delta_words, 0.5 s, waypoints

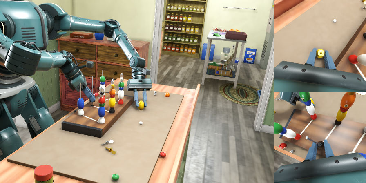R -174 425 1101, 56 82 13, 23 0 -97, 24. L 48 470 1165, 13 82 -56, -97 0 -23, 26. Base. Camera 508, 2 33 94, 100 -6 0

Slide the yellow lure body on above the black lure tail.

R down 15 tipaway 0 open 19 L right 0 tipaway 0 close 26 B499499500
